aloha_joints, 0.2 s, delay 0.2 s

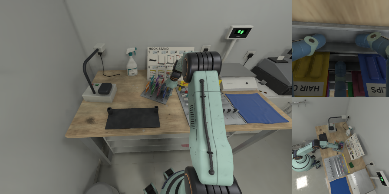R joints 36 41 77 21 53 -144, 511 -320 24, 17 12 -98, -11 99 11, 48, tips 0 -32 146, 28 16 146, -28 16 146. Torso joints 256. Base. Camera 43 168 626, 60 -37 -71, -52 -85 0
[0.626, 0.722, 1.338, 0.367, 0.922, -2.508, 0.34, 0.000, -0.032, 0.146, 0.028, 0.016, 0.146, -0.028, 0.016, 0.146, 0.256, 0.000, 0.000, 0.000]

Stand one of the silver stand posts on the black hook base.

[0.629, 0.715, 1.336, 0.365, 0.930, -2.507, 0.39, 0.000, -0.036, 0.146, 0.032, 0.018, 0.146, -0.032, 0.018, 0.146, 0.256, 0.000, 0.000, 0.000]
